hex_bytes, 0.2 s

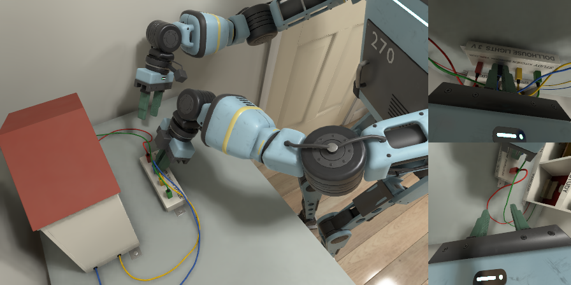R -170 558 578, -25 85 -46, -39 -52 -76, 46. L -130 610 432, -50 84 -23, 42 0 -91, 11. Base. Camera 651, 2 76 65, 100 -2 0

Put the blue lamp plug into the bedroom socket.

8008008008008008009537CB7FD7B8800800800FFF800800800
